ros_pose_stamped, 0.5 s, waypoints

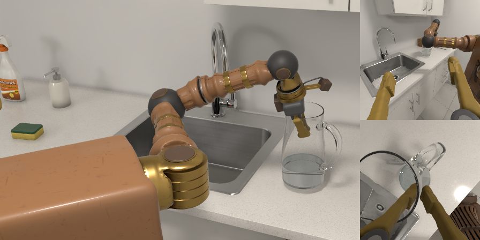R 275 -629 366, 12 -33 -93, -87 42 -27, 3. L 438 102 513, -5 -99 -10, -97 3 25, 100. Camera -903 0 1034, 88 -23 -43, -29 -95 -8
right_pose: {position: {x: 0.2746, y: -0.6286, z: 0.3660}, orientation: {x: 0.507, y: -0.843, z: 0.178, w: 0.033}}
right_gripper: {position: 0.0033}
left_pose: {position: {x: 0.4380, y: 0.1024, z: 0.5129}, orientation: {x: 0.574, y: -0.470, z: 0.397, w: 0.541}}
left_gripper: {position: 0.1000}

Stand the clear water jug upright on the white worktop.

right_pose: {position: {x: 0.2712, y: -0.6282, z: 0.3429}, orientation: {x: 0.505, y: -0.843, z: 0.185, w: 0.031}}
right_gripper: {position: 0.0002}
left_pose: {position: {x: 0.4377, y: 0.1036, z: 0.5126}, orientation: {x: 0.574, y: -0.470, z: 0.397, w: 0.540}}
